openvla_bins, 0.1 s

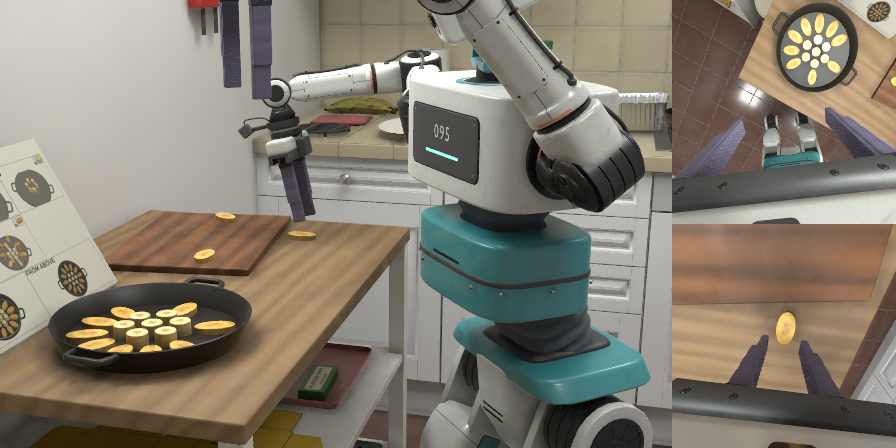R -68 -24 2002, 22 96 18, 33 -25 91, 49. L -122 -190 1287, 1 97 26, -37 -24 90, 128. Base. Camera 556, -1 -97 -26

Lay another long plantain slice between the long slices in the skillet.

128 140 131 128 127 126 98 128 128 128 128 128 128 255 128 128 128
